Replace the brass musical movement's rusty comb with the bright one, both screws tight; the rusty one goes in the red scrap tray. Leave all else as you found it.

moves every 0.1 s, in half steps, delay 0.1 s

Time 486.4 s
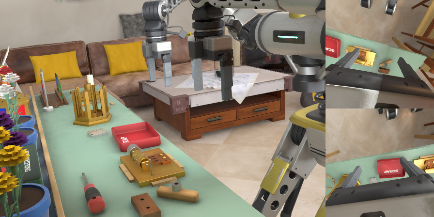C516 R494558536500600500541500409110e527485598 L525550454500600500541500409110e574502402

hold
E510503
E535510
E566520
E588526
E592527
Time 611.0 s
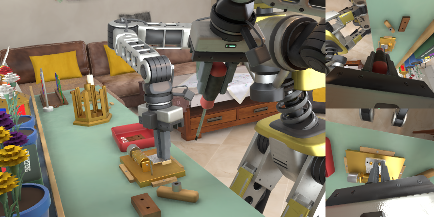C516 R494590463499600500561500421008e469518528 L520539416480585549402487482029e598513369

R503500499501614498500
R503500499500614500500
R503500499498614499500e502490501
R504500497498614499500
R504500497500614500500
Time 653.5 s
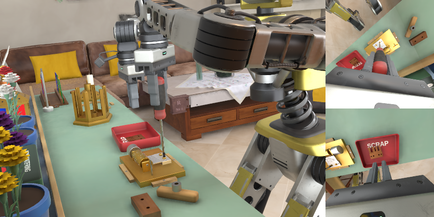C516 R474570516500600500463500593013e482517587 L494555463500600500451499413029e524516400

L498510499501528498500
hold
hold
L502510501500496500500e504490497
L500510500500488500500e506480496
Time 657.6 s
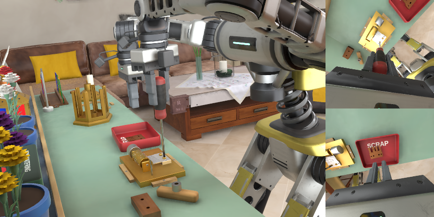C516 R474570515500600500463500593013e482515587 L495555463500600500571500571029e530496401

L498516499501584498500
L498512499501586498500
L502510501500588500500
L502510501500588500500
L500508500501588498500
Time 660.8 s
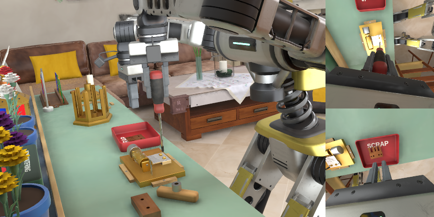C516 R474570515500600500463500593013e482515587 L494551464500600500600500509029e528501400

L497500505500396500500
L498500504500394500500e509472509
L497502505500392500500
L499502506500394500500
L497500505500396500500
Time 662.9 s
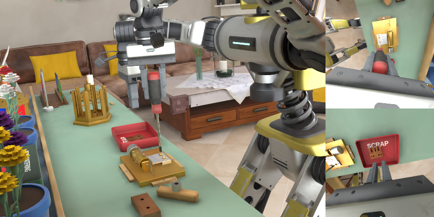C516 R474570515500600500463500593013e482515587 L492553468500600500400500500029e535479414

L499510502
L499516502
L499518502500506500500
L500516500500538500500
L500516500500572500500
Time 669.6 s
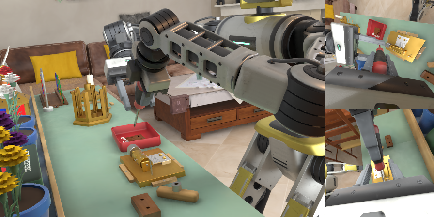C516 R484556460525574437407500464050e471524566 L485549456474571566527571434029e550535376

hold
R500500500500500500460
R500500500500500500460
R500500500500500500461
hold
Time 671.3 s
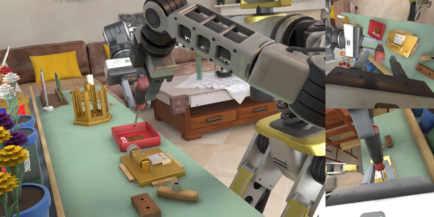C516 R484556460525574437407500464026e471524566 L489538447473571565526571434060e555532373

R471522474521500508500 L532424420e540468482
R451536459532500512500 L532430420
R439544449539500515500 L526444430
R434546444540500518500 L518464451
R433546446542500519500 L511480474
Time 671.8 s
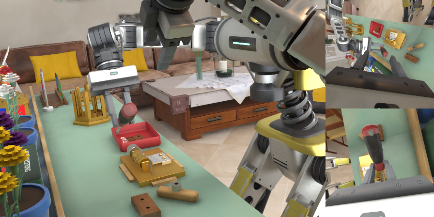C516 R472564450517590460407501463026e468521547 L497520427474571566526571435060e565525370

R433544446542502519500
R438544450538502517500
R446544457533500514500
R456548467528500512500
R472558477518500509500
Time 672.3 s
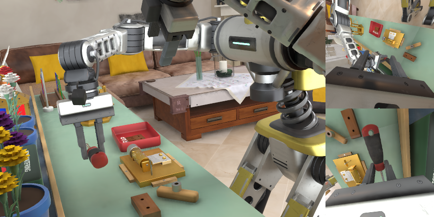C516 R457575438505599491407501464026e475519512 L498519425474571566526571434060e566524369

R486564488508500506500
R493552496
R496534500
R500516500500500500500
hold
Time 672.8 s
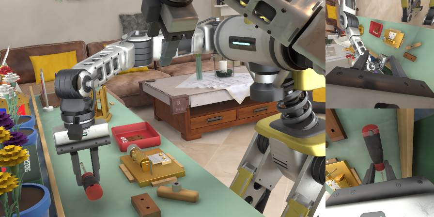C516 R453589435500600500407500464026e481527501 L498519425474571566526571434060e565524369

hold
hold
R501506498
R503516499
R503524499500498500500
R501526498
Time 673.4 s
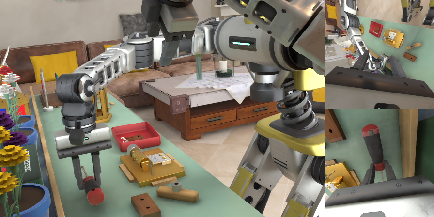C516 R453592434500600500407500464026e481528500 L498519425474571566526571434060e565524369

R501518498
R500510500500500500524
R500504500
hold
hold
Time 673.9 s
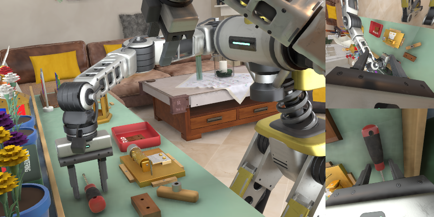C516 R454595434500600500407500463050e482530500 L498519425474571566526571434060e565524369

hold
hold
hold
R500488500
R500472500
R500450500
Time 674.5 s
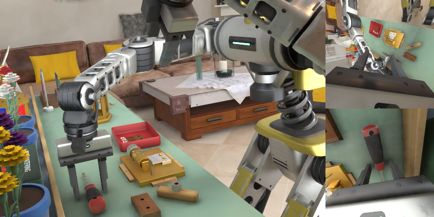C516 R454595434500600500407500463050e482530500 L498519425474571566526571434060e566524369

R503430504
R511420514
R521420524500500500530
R534426540
R544430549
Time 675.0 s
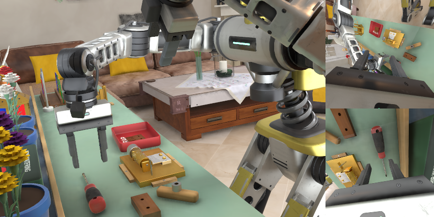C516 R456576437500600500407500463055e478519506 L498519425474571566526571434060e566524369

R547436553e480450566
R544442549
R535458538
R521476524
R511490510
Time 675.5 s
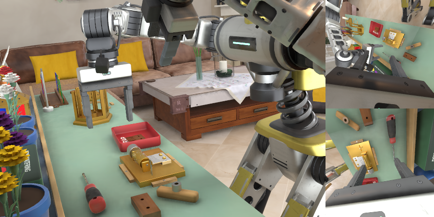C516 R467560449499600499407499463080e473507522 L498519425474571566526571434060e566524369

hold
hold
hold
hold
hold
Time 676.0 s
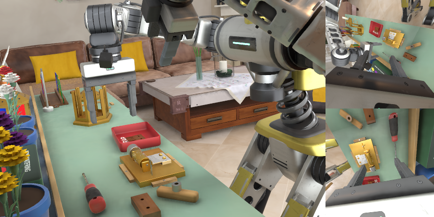C516 R469559451500600500407500463080e473507523 L498519425474571566526571434060e566524369

hold
hold
hold
hold
hold
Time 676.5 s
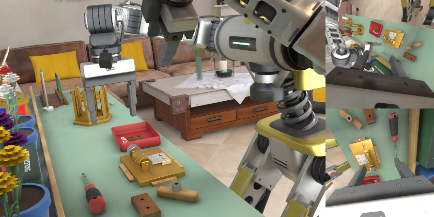C516 R469559451500600500407500463080e473507523 L498519425474571566526571434060e565524369

done
